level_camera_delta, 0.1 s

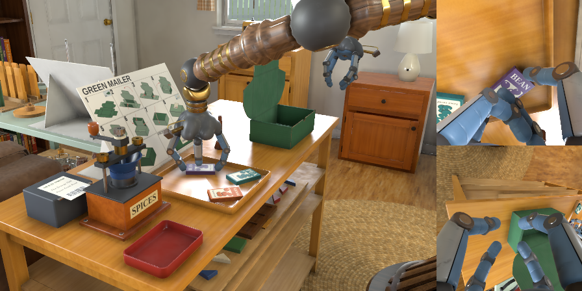R 459 369 1592, -32 87 -39, -86 -43 -27, 50, tips 0 -35 179, 35 0 179, 0 35 179, -34 0 178. L -55 510 1124, 1 99 11, -100 1 -3, 81, tips 0 46 178, -25 0 113, 0 -54 180, 14 0 153. Base. Camera 537, 0 37 93, 100 0 0

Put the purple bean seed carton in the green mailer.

R500500500500500500499t500501499i501500500m500500500r500500500 L500496500500500500485t500492497i500500500m500506499r502500498 B500500500
